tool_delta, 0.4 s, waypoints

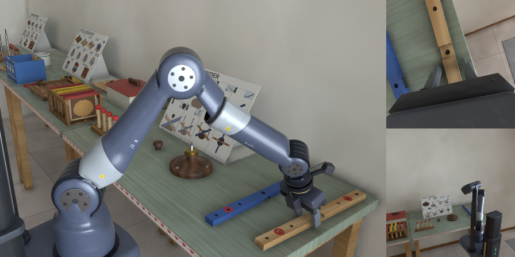R 326 602 857, 34 91 24, 57 1 -82, 50. Base. Camera 625, 1 38 92, 100 -3 0

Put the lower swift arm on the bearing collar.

R499500506500500500500 B500500500
